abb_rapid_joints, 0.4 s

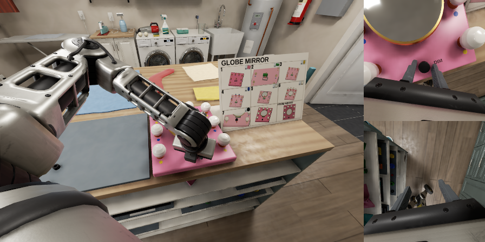R joints 118 109 -115 138 -103 93 -121, 271 -401 1013, 16 -9 -98, -50 -87 0, 70. L joints 94 37 -113 130 59 -79 109, 370 125 948, 34 6 -94, 17 -99 -1, 38. Torso joints 472. Base. Head 28 43. Camera 113 39 1351, 65 34 -68, 47 -88 0
T_ROB_R: MoveAbsJ [118.1,109.4,-114.8,137.8,-103.4,92.6,-120.8], vmax, fine, tool0;
T_ROB_R: g_MoveTo 70.0;
T_ROB_L: MoveAbsJ [93.7,36.9,-112.6,129.7,59.2,-78.5,108.7], vmax, fine, tool0;
T_ROB_L: g_MoveTo 37.5;
Set_torso [472.1];
Set_base [0.0,0.0,0.0];
Set_head [28.0,42.9];

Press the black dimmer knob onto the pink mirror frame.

T_ROB_R: MoveAbsJ [118.0,109.3,-114.9,137.8,-103.5,92.4,-120.8], vmax, fine, tool0;
T_ROB_L: MoveAbsJ [96.2,37.7,-110.1,130.9,63.2,-80.2,107.5], vmax, fine, tool0;
Set_base [0.0,0.1,0.0];
